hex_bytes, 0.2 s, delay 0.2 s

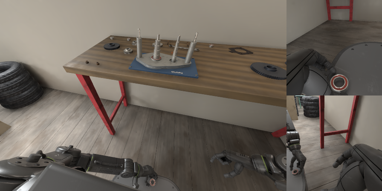R 324 520 73, -49 82 -30, -53 0 85, 31, tips 13 10 104, 13 69 105, 5 37 62, -8 34 55, -18 33 50. L 53 786 43, 29 82 -49, -86 0 -51, 28, tips 12 -11 105, 13 -67 106, 5 -36 62, -9 -34 56, -18 -33 50. Base. Camera 1050, 0 72 69, 100 0 0

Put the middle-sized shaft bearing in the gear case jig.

8008008008008008009EE80080080080080080080080080080080080080080080080780280A800800800A6B800800800800800800800800800800800800800800800800800800
